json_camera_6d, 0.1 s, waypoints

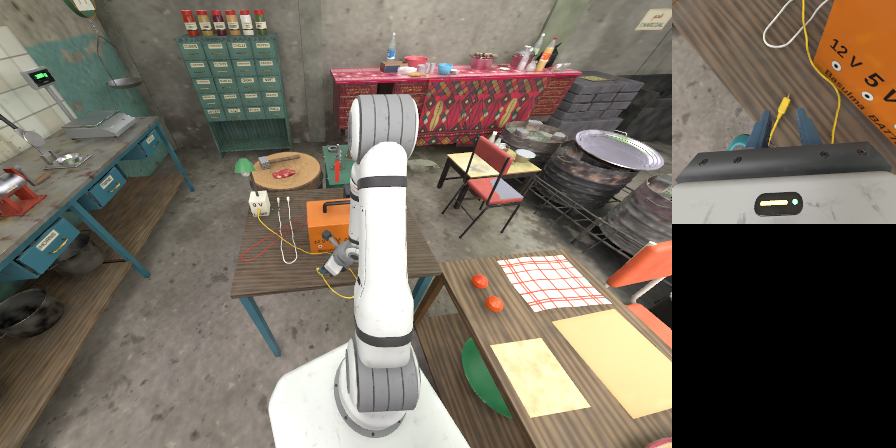R -41 155 836, -48 40 78, 50 -61 62, 34. Base. Camera 757, 0 -71 -70
{"arm": {"position": [-0.041, 0.155, 0.836], "rotation": [-0.721, -0.686, -0.097, 0.497, -0.610, 0.617], "gripper": 0.034}, "base": [0.000, 0.000, 0.000]}

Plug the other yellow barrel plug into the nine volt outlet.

{"arm": {"position": [-0.054, 0.166, 0.855], "rotation": [-0.722, -0.685, -0.094, 0.499, -0.610, 0.616], "gripper": 0.034}, "base": [-0.001, 0.000, 0.000]}
